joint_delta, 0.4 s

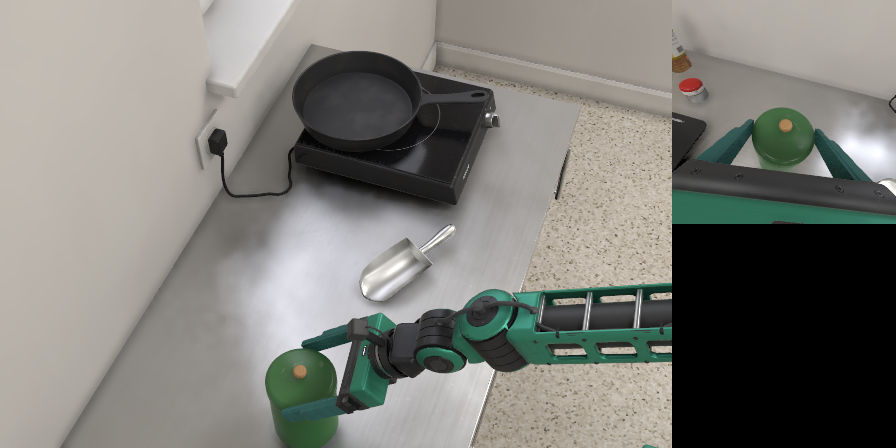R joints -45 4 -39 120 -3 7 1, 888 31 138, 75 11 -65, 15 -99 0, 110. Camera 538 654 1377, 26 -58 -77, -93 -37 -4

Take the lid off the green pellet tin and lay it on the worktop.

R516494496494464507516489
